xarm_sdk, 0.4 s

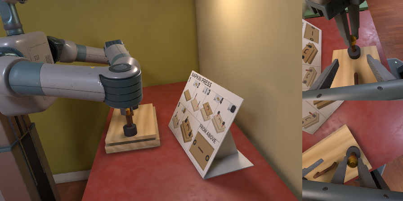R 431 -43 177, 0 1 -100, -64 -77 -1, 29. L 432 39 175, 4 -71 -70, -100 -5 0, 84. Base. Camera 557 -965 565, -2 93 -36, 99 -3 -14
right.set_servo_cartesian([430.8, -43.5, 176.7, -179.4, 0.2, -39.9])
right.set_gripper_position(193)
left.set_servo_cartesian([432.4, 39.1, 174.6, -179.9, -45.2, -87.1])
left.set_gripper_position(559)
base.move(0.0, 0.0, 0.0)

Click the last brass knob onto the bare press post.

right.set_servo_cartesian([430.4, -44.0, 168.5, -180.4, -0.1, -40.4])
right.set_gripper_position(0)
left.set_servo_cartesian([432.4, 38.9, 174.5, -179.9, -45.1, -87.1])
base.move(0.1, -0.1, 0.0)
